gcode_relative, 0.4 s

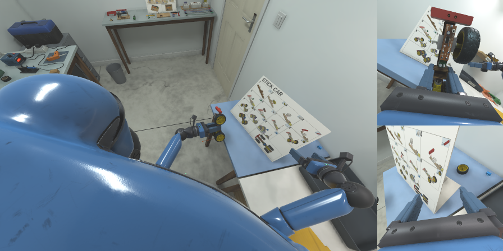R 533 -342 966, 74 28 -61, 33 -94 -4, 93. L 500 80 906, 69 -72 5, -65 -60 47, 32. Base. Camera 88 35 1556, 43 26 -86, 52 -86 0

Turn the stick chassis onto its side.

T1 G91 G1 X37.6 Y-76.0 Z-31.0 A8.4 B-5.0 C-9.9 S92.9
T2 G91 G1 X-71.3 Y-10.6 Z-25.2 A-26.2 B26.0 C-8.1 S0.0
